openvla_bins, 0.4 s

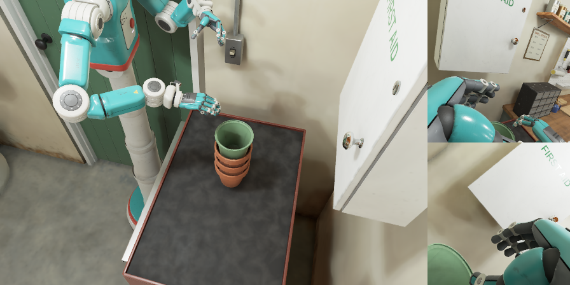R -5 -89 928, 65 50 56, 74 -26 -63, 34, tips 10 9 82, 14 53 83, 3 53 83, -8 53 80, -19 55 72. L -20 -282 907, -33 89 -31, -91 -22 34, 63, tips 10 8 81, 14 -69 82, 3 -70 83, -8 -70 80, -19 -69 68. Camera 1015, 0 -60 -80

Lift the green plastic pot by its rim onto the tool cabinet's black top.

136 128 135 164 136 169 135 128 128 128 128 128 128 128 128 128 128 128 128 128 128 128 128 128 128 128 128 128 255 128 128 128 128 128 128 128 128 128 128 128 128 128 128 128
